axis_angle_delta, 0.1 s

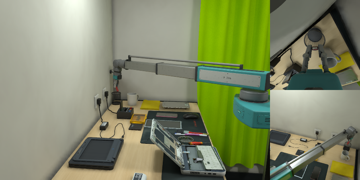R 950 -634 154, 13 -9 -99, -58 -82 0, 17. Camera 519 1437 602, 13 -97 -22, -99 -13 0

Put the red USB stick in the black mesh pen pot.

position: 0.0 0.0 -1.5; rotation: -0.15 -0.85 0.51 0.1; gripper: 0.0
